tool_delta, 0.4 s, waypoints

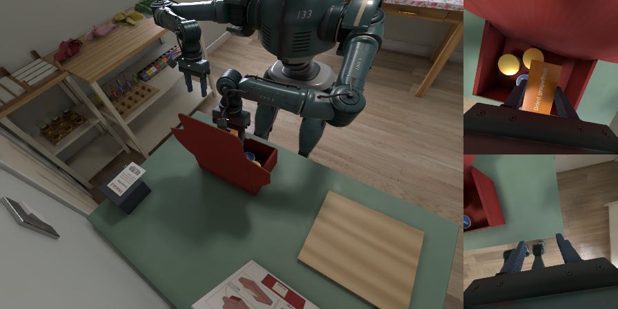R -209 544 723, -12 98 -17, -84 0 55, 60. L -79 591 493, -10 98 -18, -88 0 48, 54. Base. Camera 704, -11 80 59, 99 14 0

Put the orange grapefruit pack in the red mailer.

R500500500 L499536499497500510496 B500500500
